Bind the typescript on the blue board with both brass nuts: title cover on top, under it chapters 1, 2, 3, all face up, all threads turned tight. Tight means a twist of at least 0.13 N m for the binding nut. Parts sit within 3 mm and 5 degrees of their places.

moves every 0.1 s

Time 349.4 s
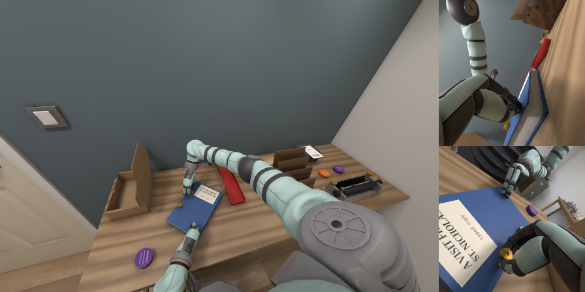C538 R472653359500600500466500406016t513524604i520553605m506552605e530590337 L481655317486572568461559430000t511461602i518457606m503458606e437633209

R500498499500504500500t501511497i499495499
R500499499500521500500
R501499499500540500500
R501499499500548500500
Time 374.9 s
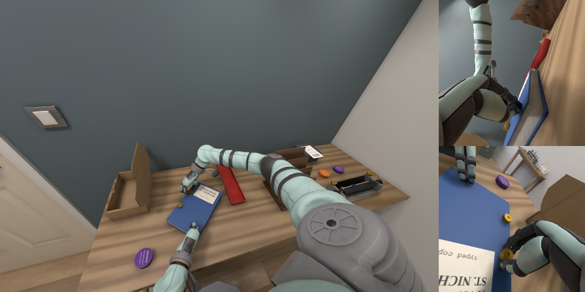C538 R471653359500600500418500443014t510525604i520551605m505552605e549590339 L481655317486572568461559430000t511461602i518457606m503458606e437633209

R499498499501514500500t507525490i498488496m499488495
R499498500501514500500
R499499500500515500500t509526490
R499499499500515500500t510525490
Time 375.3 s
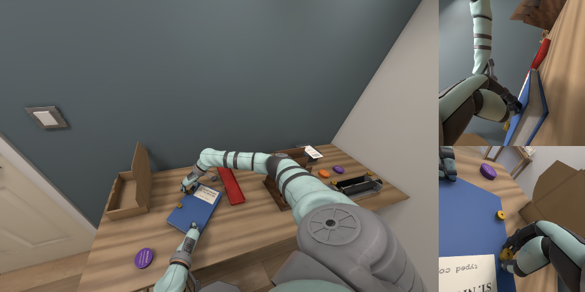C538 R471653359500600500406500465012t508526604i521551605m505551605e554588339 L481655317486572568461559430000t511461602i518457606m503458606e437633209

R499498499500514500500
R500498498500514500500
R500498497500514500500t511525490i497487495m500491496
R500498498500509500500
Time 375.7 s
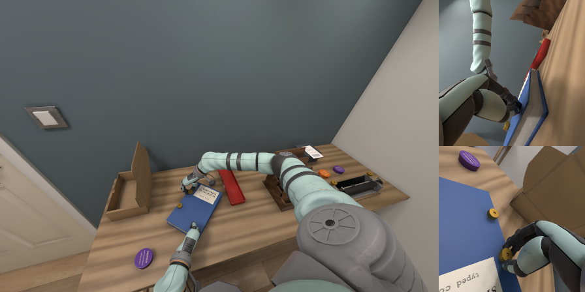C538 R471653359500600500401500486011t507526604i520550605m505550604e558586339 L481655317486572568461559430000t511461602i518458605m503458606e437633209

Rt514525489
hold
hold
Rt508513497i498493498m499495498 L499500499t502502501i499504499m500501499
Rt500499500i500499500m500499500 L499495499t502517503i501488502m499486501
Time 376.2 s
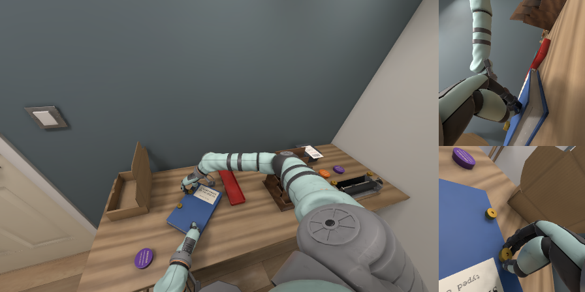C538 R471653359500600500401500489012t507526603i520551605m506550605e558586339 L481655317486572568461559429000t511461603i518458605m503458606e437633209

R500496498t500499500i500501500m500501500 L499487497t502533503i501474502m499471501
R500493498t500499500i500502500m500502500 L498480494t502536501i502466500m500465500
R500487498t501499500i500502500 L497476487t501533498i499475498m501477498
R501481497t501498500i500503500m500502500 L496474480i499485498m502488498
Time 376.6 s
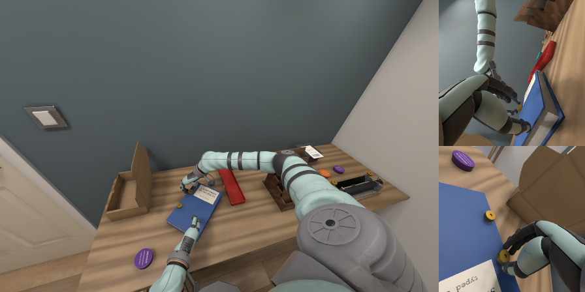C538 R471651359500600500401500489016t506524604i521553606m506552605e559585339 L480647314486572568461559429055t513494605i519428607m502426607e434633208

R505476493t503493500i500508500m500508500 L495474474t500506499m501496498e486498485
R510474488t504488501i500513500m500514500 L494474470e486498482
R515473482t505489501i499512500m500513500 L494473468t500497501e489498480
R520473477 L495474468
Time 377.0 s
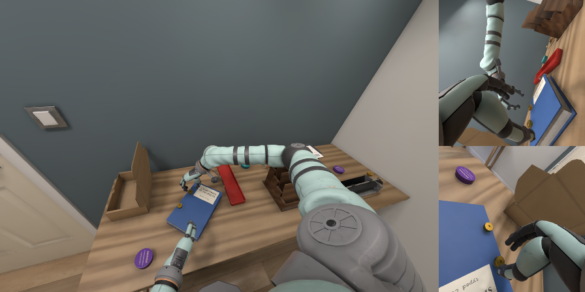C538 R475640354500600500401500489037t510514604i520564606m506564605e566577340 L478636302486572568461559429066t513501604i518422606m503422605e428632200

R523473475t503497500 L495475470
R523473474 L495477473t500499500
R522474474 L496482479
R520476476 L497489486
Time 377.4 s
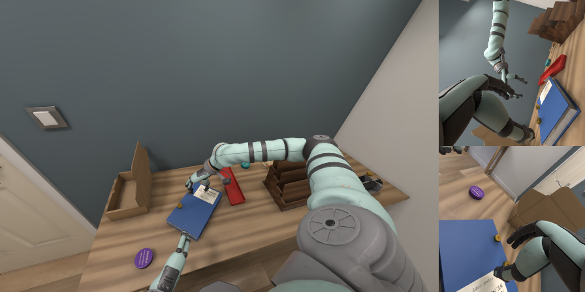C538 R485629344500600501401500489043t512511605i520567606m506567605e578567338 L476627291486572568461559429065t513500604i518422606m503422605e426631192

R515481482 L498494493
R510487488
R505493494
hold
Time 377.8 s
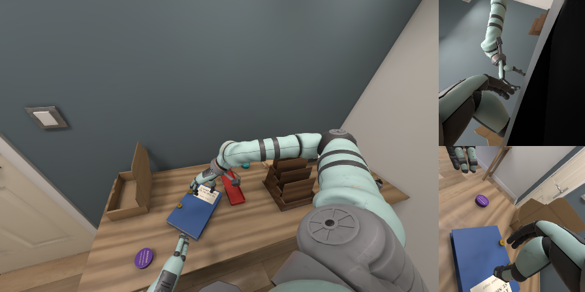C538 R490623339500600500401500489043t513511604i520567606m506567605e583562336 L476626290486572568461559429065t513499604i518422606m503422605e426631191

hold
hold
R500499498
hold
L499499498
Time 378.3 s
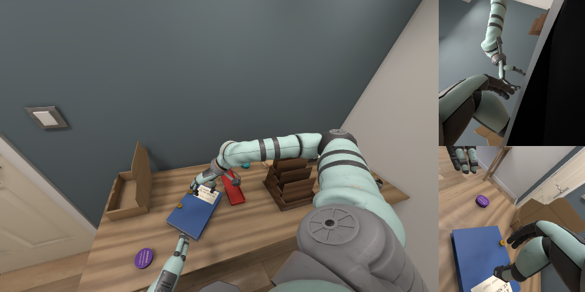C538 R490624338500600500401500488043t513511604i520567606m506567605e583562335 L476626290486572568461559429065t513499604i518422606m503422605e426631191

hold
hold
hold
hold
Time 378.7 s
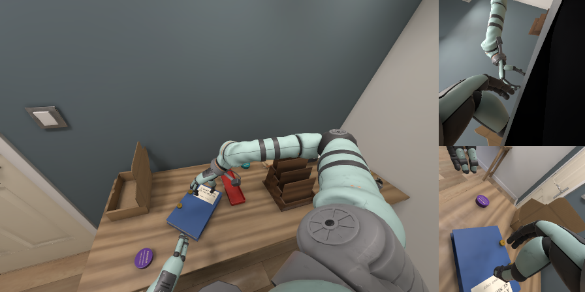C538 R490624338500600500401500489043t513511604i520567606m506567605e583562335 L475626290486572568461559429065t513499604i518422606m503422605e426631191

hold
hold
hold
hold
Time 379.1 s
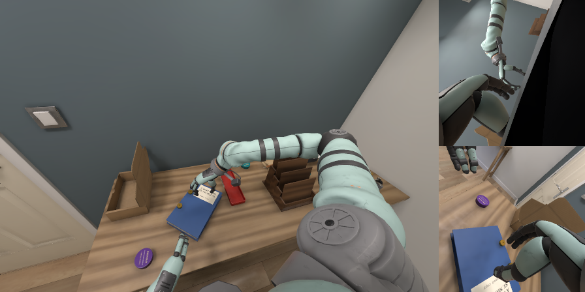C538 R490624338500600500401500488043t513511604i520567606m506567605e583562335 L475626290486572568461559429065t513499604i518422606m503422605e426631191

done
